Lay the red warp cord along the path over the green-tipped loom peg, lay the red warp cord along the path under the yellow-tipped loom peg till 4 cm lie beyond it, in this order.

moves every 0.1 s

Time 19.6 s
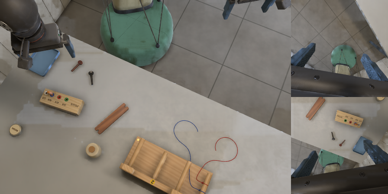C571 R431666336500600500402500481110e325628402 L573663370500600500402500481110e665623454

R500499501 L500499501
L499501497
L499503489500501500492
L498508477500502500500
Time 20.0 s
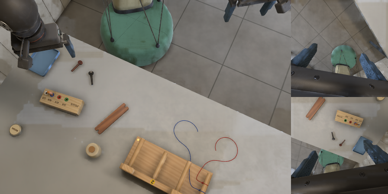C571 R431666336500600500402500481110e325628402 L572664367500600500402500482102e664624453

L497512464500503500493
L496516456500505500500
L495518452499505500492e480505467
L495520451499505500500
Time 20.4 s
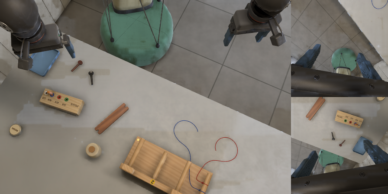C571 R431666336500600500402500481110e325628401 L570671348500600501401500488087e657626441

L495521450499506500492
L496523451499506500500
L496524450499506500491
L496525451499506500500e472510467
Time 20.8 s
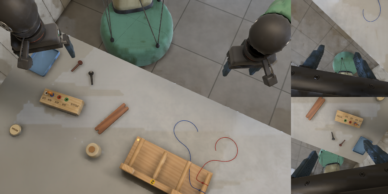C571 R431666336500600500402500481110e325628402 L568681327499600501400499497070e647631427

L496526453499506499490
R501499502 L496527454499507499500
L496531455499507500489
L497533457499507500500
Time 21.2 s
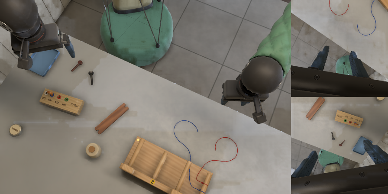C571 R431666336500600500402500481110e325628402 L566694307500600501400500507049e635636415

L497535459499508500488e466516473
L496537461498509500500e464516472
L497540464498509500496e464519475
L498544469499509500500e464523478
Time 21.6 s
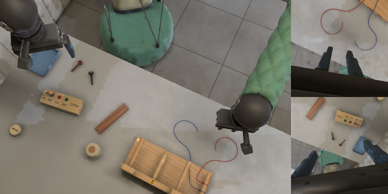C571 R431666336500600500402500481110e325628402 L564710291500600501402500519033e621642405

L499546474499509500500e465524480
L499548480499508500500e467525483
L499548486499507500500
L500539492
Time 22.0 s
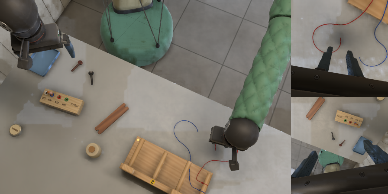C571 R431666336500600500402500481110e325628402 L563730283500600501405499530033e609652399

L501529497
L501516499
hold
hold
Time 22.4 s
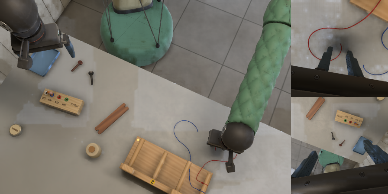C571 R431666336500600500402500481110e325628402 L563736282500600500405500530033e606656399

hold
hold
L501499502
L502498503
hold
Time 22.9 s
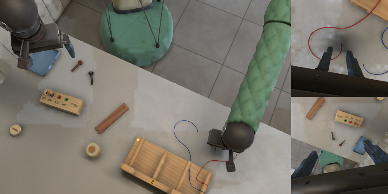C571 R431666336500600500402500481110e325628402 L563736282500600500405500530033e607656399

hold
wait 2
L500502502
L499504502499501500500
L499505502
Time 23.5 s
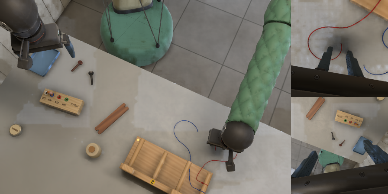C571 R431666336500600500402500481110e325628402 L563737283500600500405500530033e607657399

L500504502
L500505503
L499505503
L500505502
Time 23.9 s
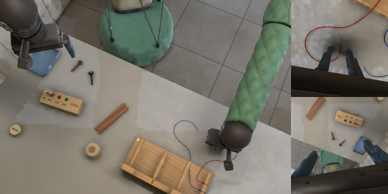C571 R431666336500600500402500481110e325628402 L562740283500600499405500531033e607658399

L500505501
L501505501
L501499501
hold
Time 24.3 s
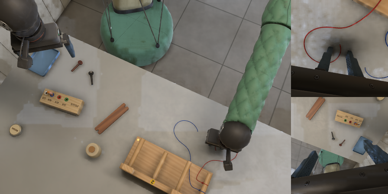C571 R431666336500600500402500481110e325628402 L562740283500600500405500531033e606659399

hold
L500499502
hold
hold
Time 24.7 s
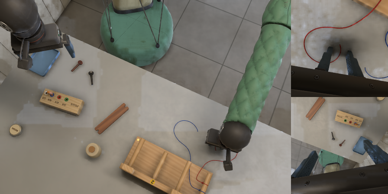C571 R431666336500600500402500481110e325628402 L562740283500600499405500531033e607659399

L501499501500500500467
hold
hold
L500499502
hold
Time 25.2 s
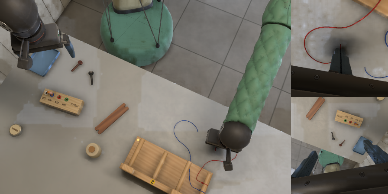C571 R431666336500600500402500481110e325628402 L562740283500600500405500531000e607658399

hold
L501497501
L501491501500502500500
L500481501500506500500
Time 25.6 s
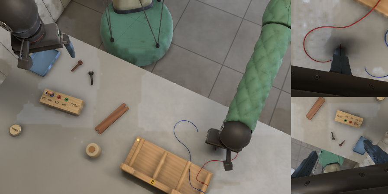C571 R431666336500600500402500481110e325628402 L563739283500600500405500532000e607658399

L499467500500510500500
L498455499500513500500
L496447499500516500500e499474494
L494445499500518500500e497473493
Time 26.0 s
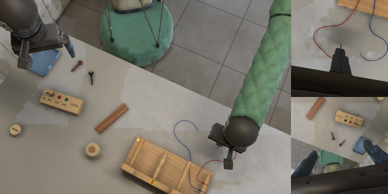C571 R431666336500600500402500481110e325628402 L561722283500600500412500548000e609650399

L492442497500518500500e493473491
L490442496500518500500e491474492
L489443495500518500500e488474491
L487446494500517500500e483475488
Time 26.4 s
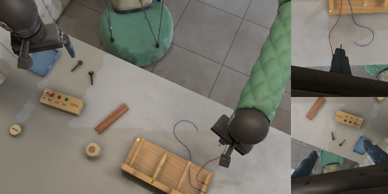C571 R431666336500600500402500481110e325628402 L557698281500600499428501570000e609638397

L487451494500515500500
L488456494500513500500
L490466496500510500500
L493477498500507500500
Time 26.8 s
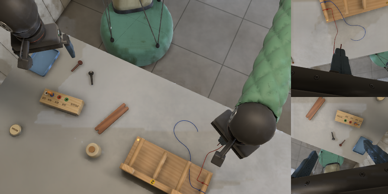C571 R431666336500600500402500481110e325628402 L552680278500600500443500582000e604629394

L498490500
L500496501500501500500
hold
hold
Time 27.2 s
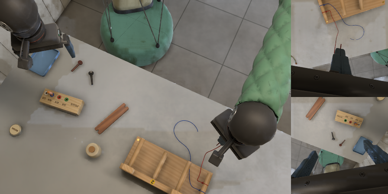C571 R431666336500600500402500481110e325628402 L551678277500600500446500584000e603628393

hold
hold
hold
L500490500499501500500
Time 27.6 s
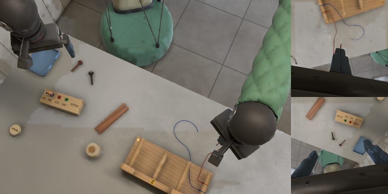C571 R431666336500600500402500481110e325628402 L551678277500600500446500584000e603628393

L498479498497502500500
L494465495495504500500e492484497
L490456493493506500500e491478497
L485448488491508499500e484475493
